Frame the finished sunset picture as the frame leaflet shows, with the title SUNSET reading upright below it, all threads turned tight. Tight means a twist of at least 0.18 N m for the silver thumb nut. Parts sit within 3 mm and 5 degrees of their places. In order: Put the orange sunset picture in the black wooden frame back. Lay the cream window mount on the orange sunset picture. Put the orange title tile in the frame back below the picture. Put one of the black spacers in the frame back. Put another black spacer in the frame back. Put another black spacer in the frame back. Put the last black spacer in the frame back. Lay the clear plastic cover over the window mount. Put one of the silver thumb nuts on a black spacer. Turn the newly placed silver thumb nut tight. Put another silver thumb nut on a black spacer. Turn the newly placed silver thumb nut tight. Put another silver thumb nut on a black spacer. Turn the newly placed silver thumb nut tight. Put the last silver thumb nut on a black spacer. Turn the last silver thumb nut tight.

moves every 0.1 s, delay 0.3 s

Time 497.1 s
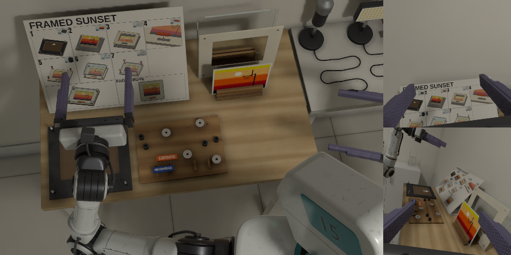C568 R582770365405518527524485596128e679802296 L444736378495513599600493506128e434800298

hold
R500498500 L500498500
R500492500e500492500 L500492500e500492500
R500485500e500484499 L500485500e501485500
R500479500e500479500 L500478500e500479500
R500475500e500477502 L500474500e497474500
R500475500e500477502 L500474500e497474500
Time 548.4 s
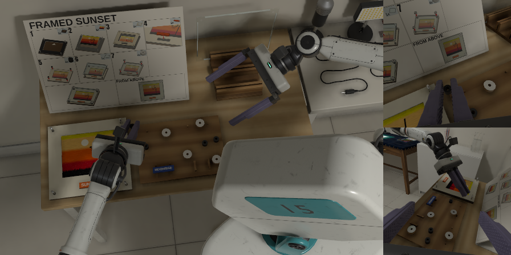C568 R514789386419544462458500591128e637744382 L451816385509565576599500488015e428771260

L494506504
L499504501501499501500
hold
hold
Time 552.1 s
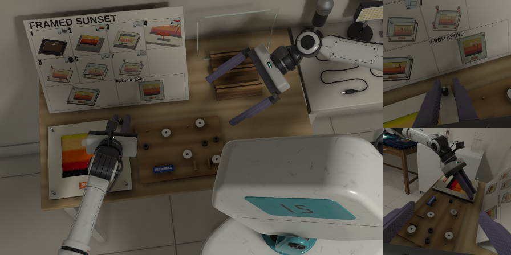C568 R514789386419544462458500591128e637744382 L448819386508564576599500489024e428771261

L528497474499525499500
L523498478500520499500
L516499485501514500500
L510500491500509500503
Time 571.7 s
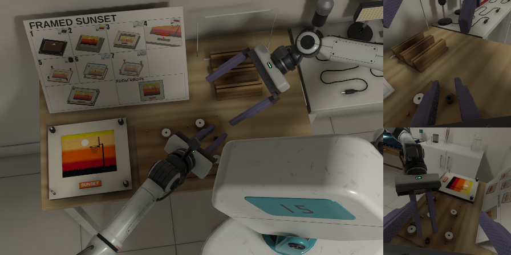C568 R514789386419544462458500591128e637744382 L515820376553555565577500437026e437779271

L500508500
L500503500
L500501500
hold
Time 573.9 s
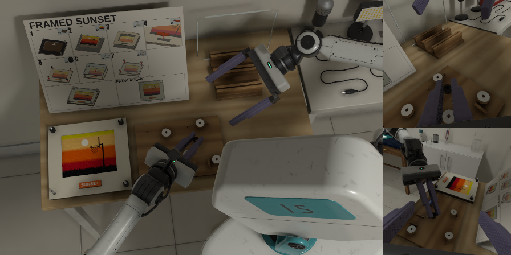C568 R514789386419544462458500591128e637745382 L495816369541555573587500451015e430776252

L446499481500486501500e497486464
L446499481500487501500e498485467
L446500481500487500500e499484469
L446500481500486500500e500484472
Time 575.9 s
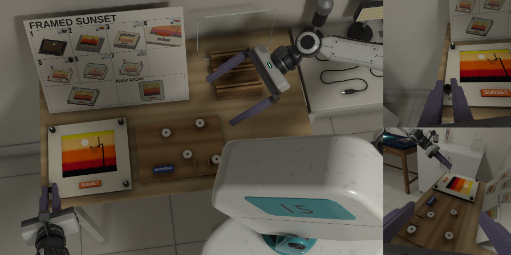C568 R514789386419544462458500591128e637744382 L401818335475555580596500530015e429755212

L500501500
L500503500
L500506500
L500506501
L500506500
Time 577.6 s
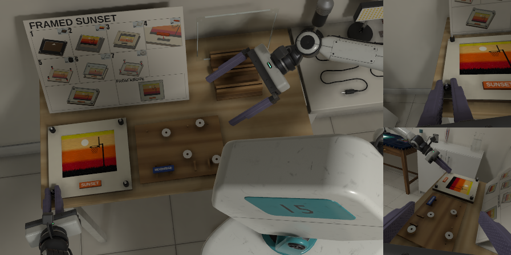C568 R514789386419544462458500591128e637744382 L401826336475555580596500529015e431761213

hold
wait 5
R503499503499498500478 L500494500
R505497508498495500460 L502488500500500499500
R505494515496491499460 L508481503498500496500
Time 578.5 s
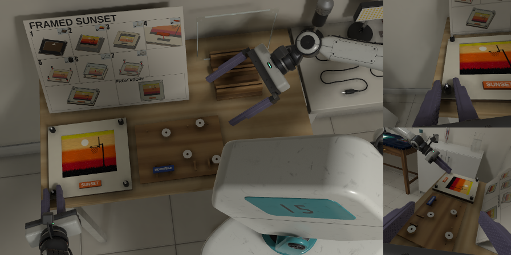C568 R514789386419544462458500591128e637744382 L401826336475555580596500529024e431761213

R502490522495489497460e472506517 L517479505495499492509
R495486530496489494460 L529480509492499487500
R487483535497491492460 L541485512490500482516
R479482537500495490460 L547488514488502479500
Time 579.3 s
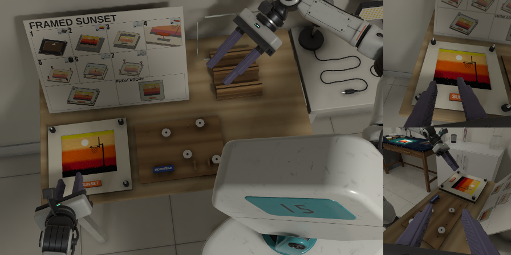C568 R510779406435550443441514580048e607745396 L421813341495573568592476532040e425757222

R500482536513509479500e470461502 L521479505501505475500e499503508
R509483534515510479500 L515481501506503475500e504510498
R517484532515511479500 L511482499510501475500
R526486528514511478500 L508485497514500477500
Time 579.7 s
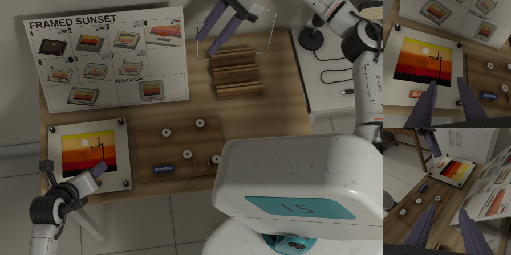C568 R504771422448573456451518586047e590731399 L435805346527576559581449528040e424759231

R531487526514510478500 L505486495516499479500
R533489524513509478500 L506488493517498480500
R532492521512509480500 L507490493518498481500
R526498517510507483500 L508492492520498483500
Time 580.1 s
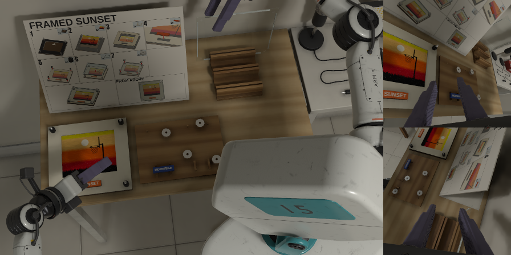C568 R513764435470593479470512595047e585719398 L440798345551551569558420516040e428765225

R519505513508505487500 L509493490521498485500
R511508508505503493500 L509494489521498485500
R505509503502501497500e503499500 L508494488521498486500
R502507501 L508494489519498487500
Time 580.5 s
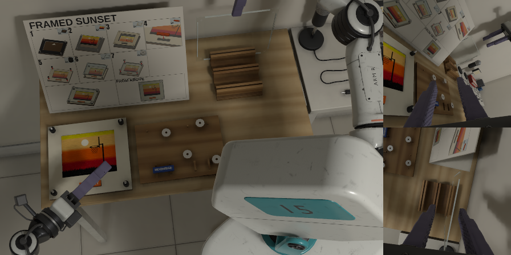C568 R525762443495600497484502599047e582714396 L443794341558515580534406492040e437776219

L507495490516499489500
L505497493512500492500
L503498496507500495500
L501499498503500498500
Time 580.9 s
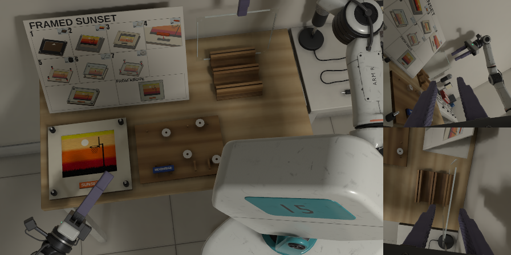C568 R528765444500600500486500599047e583714397 L446791336555479581516407466040e448788220

hold
hold
hold
R500505500
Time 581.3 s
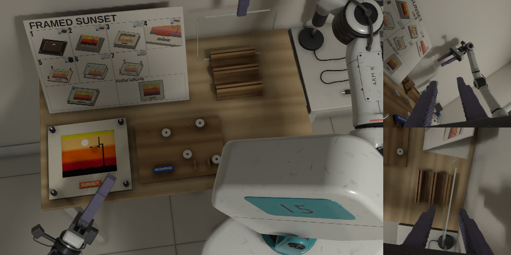C568 R528765444500600500486500599047e583714397 L447790334553468579510410457040e451791221

R500510499
R500518499
R500524500
R500525500
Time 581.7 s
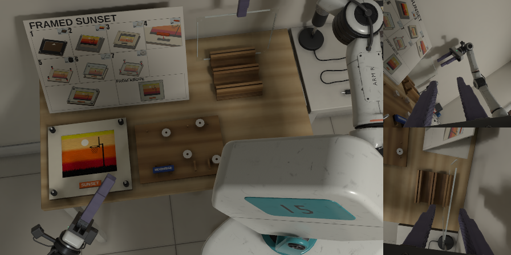C568 R528767444500600500486500599047e584715397 L447790334553469579510410457040e451791221

R500523499
R500517499
R500510500500500500460
R500504500500500500460
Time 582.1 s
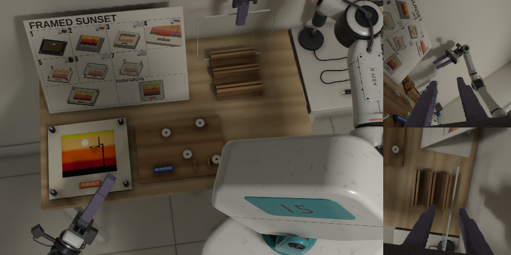C568 R528777444500600500486500599047e586720398 L447790334553469579510410457040e451791221

R500501500500500500460
hold
R500500500500500500468
hold
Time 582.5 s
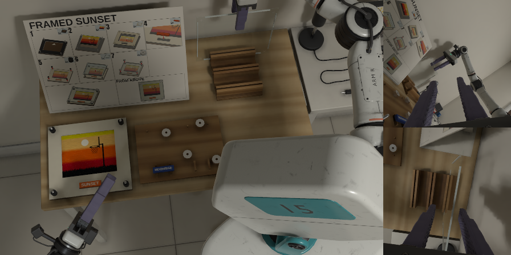C568 R528780444500600500486500599032e586721398 L447790334553469579510410457040e451791221

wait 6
R500499500
R500496500
R500491500
R500482500
R500475499
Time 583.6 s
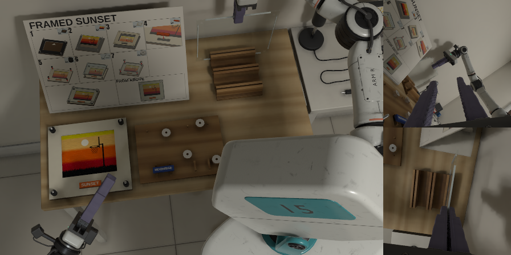C568 R528780444500600500486500599003e586721398 L447790334553469579510410457040e451791221

R500471494499499501500
R500472487498498501500e504486497
R501479476496496502500e512489498
R501487464494494503500
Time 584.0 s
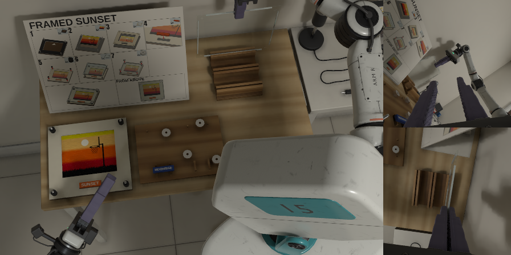C568 R528771444500600500486500599003e586717397 L447790334553469579510410457040e451791221

R496495454491493503500
R489500449488494504500
R479503448486496504500
R471503451485498504500
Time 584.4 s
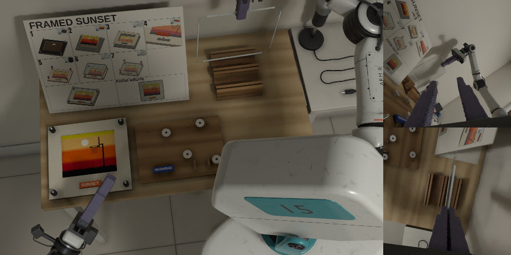C568 R528764431497600493479506598003e592715397 L447790334553469579510410457040e451791221

R463502454485500504500e480505501
R459503458484502504500e476505500
R457503462483504504500
R455504465482505504500
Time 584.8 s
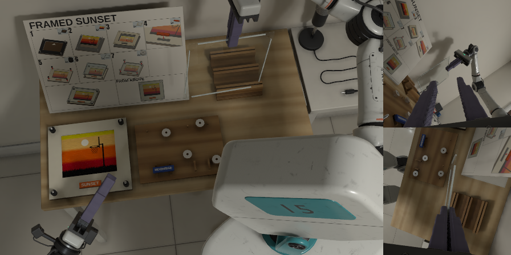C568 R517765410491596473473524593003e588718398 L447790334553469579510410457040e451791221

R454505467480507504500
R455505469479510505500
R460505474478512505500
R466505479477512505500
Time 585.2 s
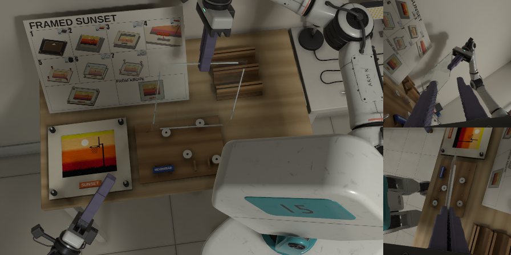C568 R498766394484585450476546585003e575724397 L447790334553469579510410457040e451791221

R475507485476513506500
R484507489476514506500
R492506494479513506500e520528502
R496505496482511505500
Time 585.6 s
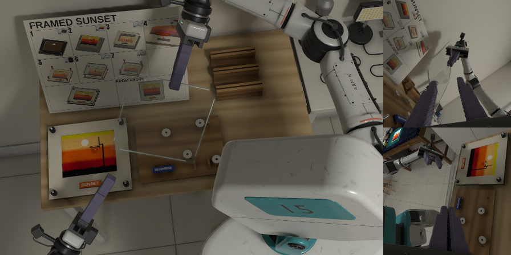C568 R482769383468562428485571568003e570736397 L447790334553469579510410457040e451791221

R498504498487508503500
R499502499492504502500
hold
hold
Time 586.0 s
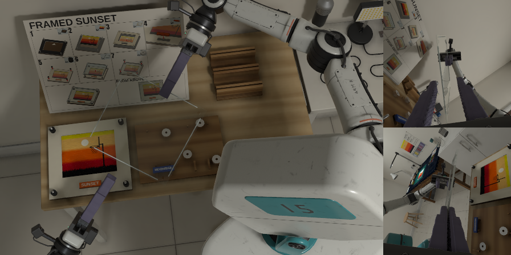C568 R478772380449536422490588547003e578747397 L447790334553469579510410457040e451791221

hold
R500500500499501501500
L501500501
R501499500 L503499504
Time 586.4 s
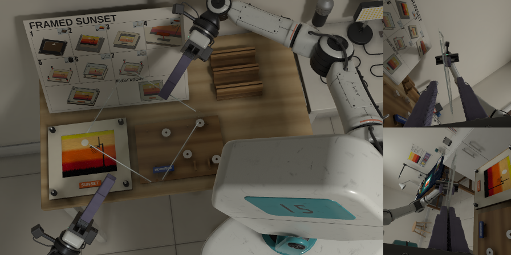C568 R478772380447532421490590543003e579748397 L447790334553469579510410457040e451791221

L505497507
R500499500 L509495512
L512494517
L512493519501499500500
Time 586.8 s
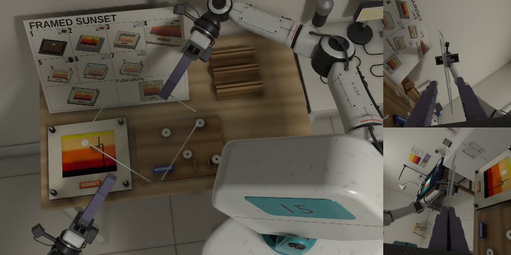C568 R478772380446532422490590543003e580749397 L448790335553469579510410457040e451791222

L511493517
L509496512
L505498507
hold
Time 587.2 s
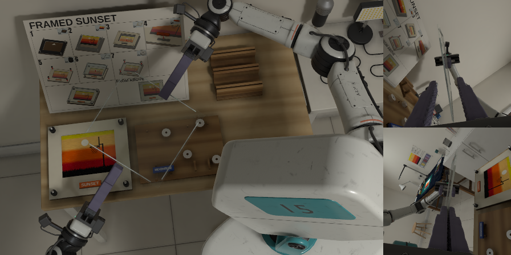C568 R478772380446532422490590543003e580749397 L452787343553468579510411456040e452793225

L500499500
L500499500500500499460
hold
hold
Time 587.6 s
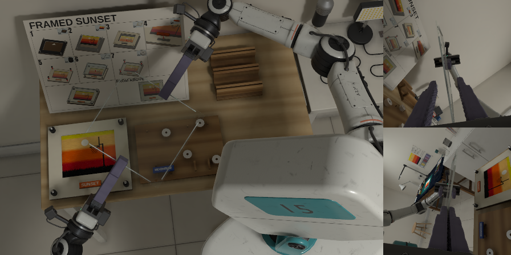C568 R478772380446532422490590543003e580749397 L454786345553468579511411456040e452794226

hold
hold
hold
hold
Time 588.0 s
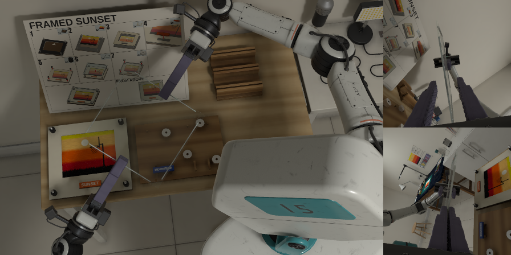C568 R478772380446532422490590543003e580749397 L454786345552467579510410456024e452794226

hold
hold
hold
R500500500500500500528
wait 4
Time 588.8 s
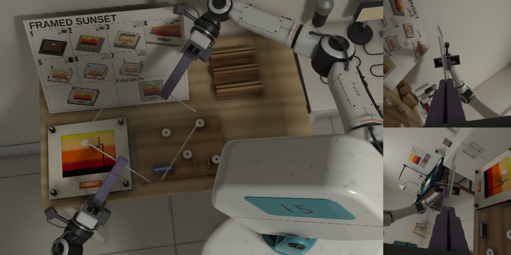C568 R478772380447532422490590543003e580749397 L454786345552467579510410457002e452794226

hold
R502499502
R504497506
R506496510502499501500 L499500500500499500500
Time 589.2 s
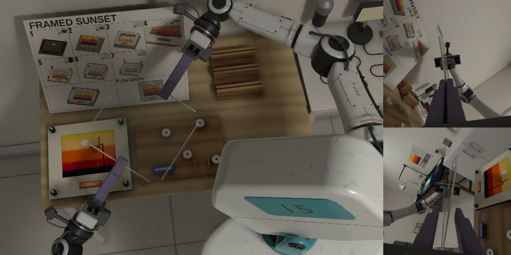C568 R478772380446531422490590543031e580749397 L454787345553468579510410457002e452794226

R507496513507499504500 L498500500498498501500
R503498511516499509533 L497502500496495503500
R495501505525499514500 L494503499493491504500
R486505496533498519540 L491506499490487505500
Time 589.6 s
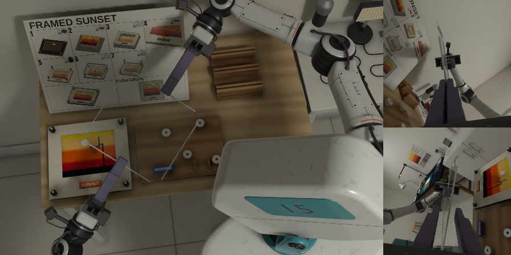C568 R480771384446534423487587547031e580747397 L454787345552470580511410459002e452793225

R479509490540498522540e523493502 L488509498488485507500
R477509487540498522540e521495501 L484513497487483506500
R479507488536498520540e514496501 L479518495486481504500
R483505491527498516535 L474523493486480498500
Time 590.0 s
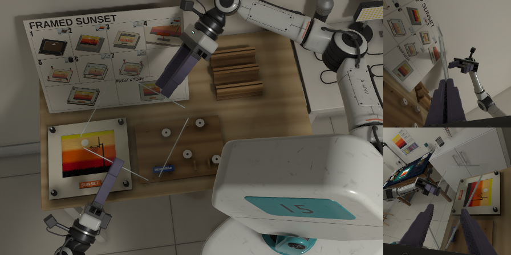C568 R475773383437551442467550580072e588744398 L450790345537488592526406477002e451787214

R489502494517499511500 L467524491488480491500
R494501497509500506500 L464525491490480486500
L466524493492481483500
L473521495495485484500
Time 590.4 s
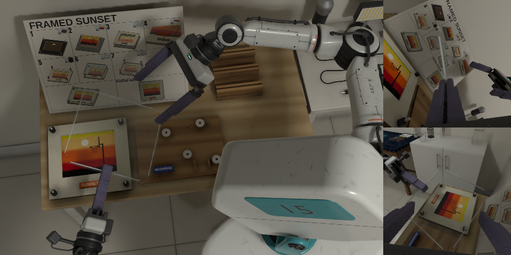C568 R467775379425555463458504591128e593744398 L439799342508508599526404506002e451779203

R501500500500500500500 L481517496497490488500
L489513498499495492500
L495509499500498497500
L500506500
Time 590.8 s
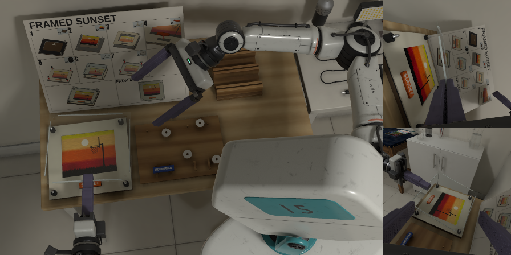C568 R467775379424554465458500591128e593744398 L427808340488519598501402519002e450777203

hold
hold
hold
hold
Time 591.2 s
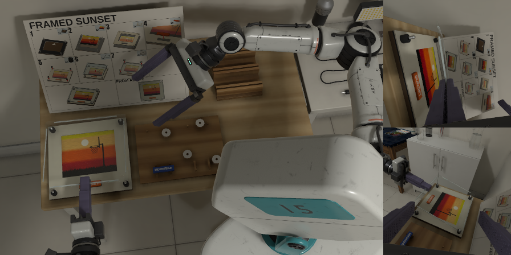C568 R467775379424554465458500591128e593744398 L426812339487520597498402520002e451779203

hold
L500498501
hold
hold
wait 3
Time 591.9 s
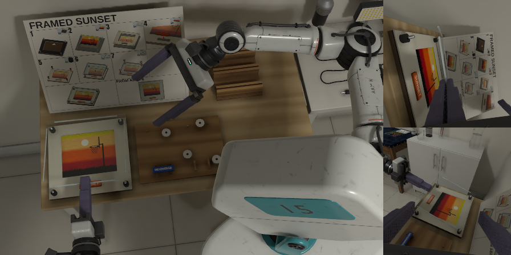C568 R467775379424554465458500591128e593744398 L426811340487520597498402520002e450778203

Le507505500
hold
Le508506500
hold
Le509509500
Le513512501
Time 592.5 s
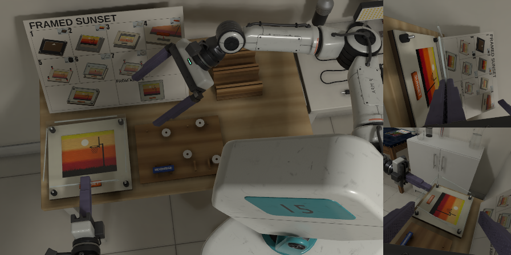C568 R467775379424554465458500591128e593743398 L426811340487520597498402520002e452780203

Le515513501
Le519516503
Le525521505
Le532526509
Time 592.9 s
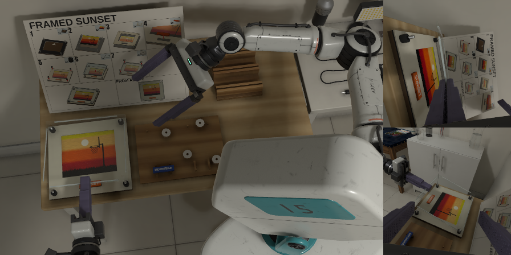C568 R467775379424554465458500591128e593743398 L426811340487520597498402520002e455783203

Le537529513
Le537527516
L500499500e524517512
Le510506505
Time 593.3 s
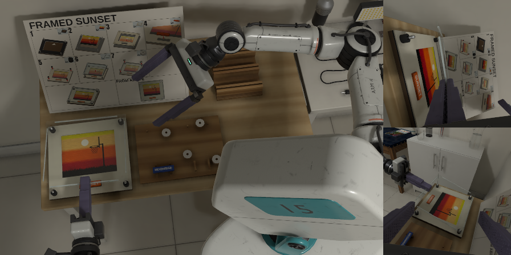C568 R467775379424554465458500591128e593744398 L426811340488520597498402520002e467792207

hold
hold
hold
L501500500501499500500
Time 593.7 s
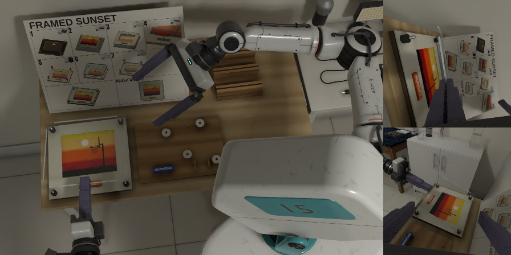C568 R467775379424554465458500591128e593743398 L426811339487520597498402520002e473796210

L501501500
L502505500501499500500
L501507501
L501507501
L500504500
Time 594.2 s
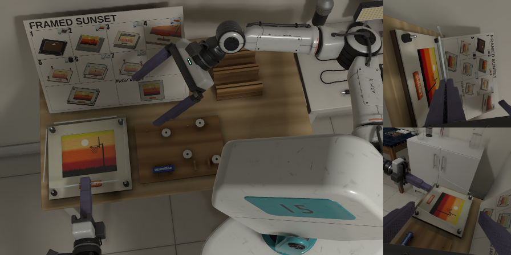C568 R467775379424554465458500591128e593743398 L426813339486519597497402519002e474797210

L501503500500500500500
hold
hold
hold
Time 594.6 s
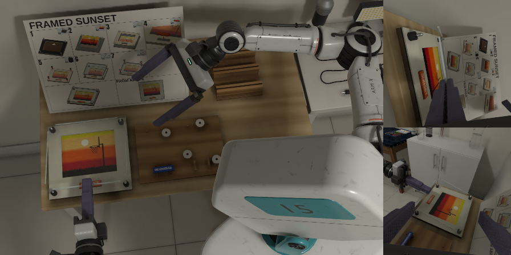C568 R467775379424554465458500591128e593743398 L426815339486520597497402519002e476798210

L500499500501500500524
hold
hold
hold
L500499501
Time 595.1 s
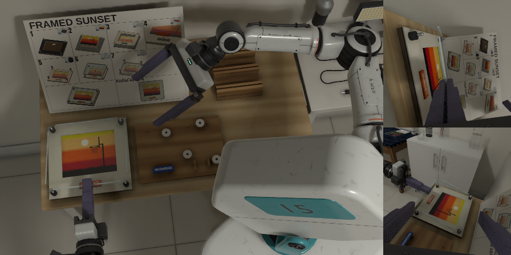C568 R467775379424554465458500591128e593743398 L426815339485520597497402519002e476798210

hold
L500500500499500500500
L500502500497500499500
L500504500493501499500
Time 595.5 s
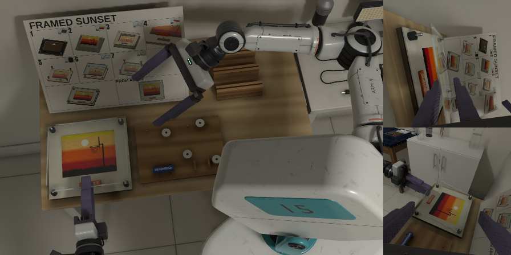C568 R467775379424554465458500591128e593743398 L426815340485519597497402519027e476798211

L499505499490501499500
L499507498488501498500
L500509496487501497500
L500508494488500498500
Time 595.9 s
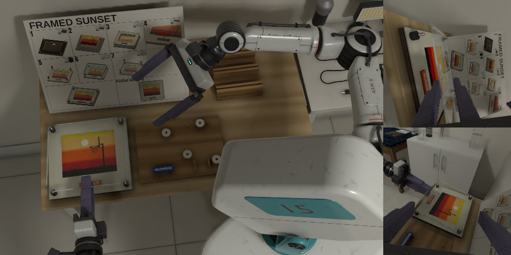C568 R467775379424554465458500591128e593743398 L426816340486528595496404528027e471795209

L500508493490500499500
L500506495493500499500
L500505496496500499500
L500504497497500500500
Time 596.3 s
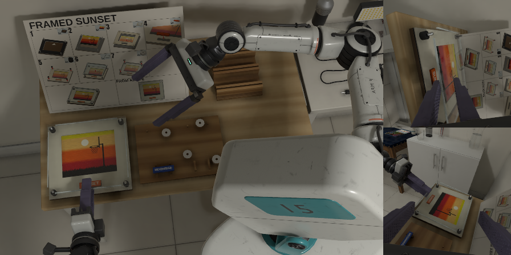C568 R467775379424554465458500591128e593743398 L426820337488545589494410544027e469795211

L501504497498500500500
L501502497
L501501496
L500500496
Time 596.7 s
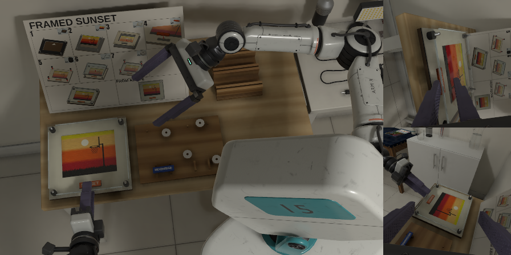C568 R467775379424554465458500591128e593743398 L426822336488549586493413549027e468795211

L501500497
hold
hold
L500500500
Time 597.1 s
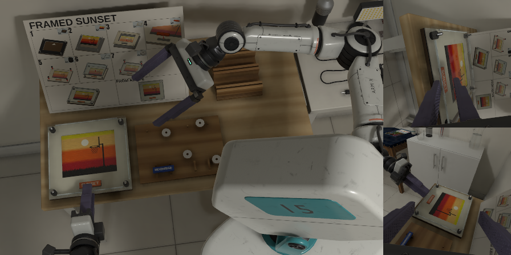C568 R467775379424554465458500591128e593743398 L426822334488549586493413549026e469795210

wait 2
R500496500498500499500 L500497497
R500491499497500498500 L500494493499500500500
R500487500 L497495490497502499500
R500485500 L494497490494505498512
R499487500502500501500 L489500491490510499500
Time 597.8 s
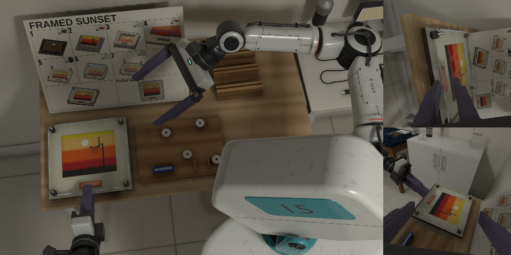C568 R467774379424554464458502591128e592743398 L426822333488549586493413549026e469794208

R499491500503500502500 L486502492486513500513
R500495501 L486501493482517501500
L488498493480520503500
R500500500 L492490489479522507500
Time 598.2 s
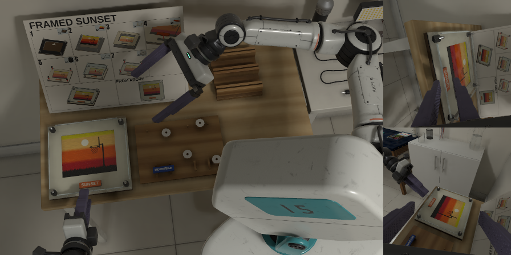C568 R467768379424555464458501591128e592740399 L423821329498559581498419559038e455786208

L497483485478523510500
L500480484478524513500
L501482485478526514500
L501490487479526514500
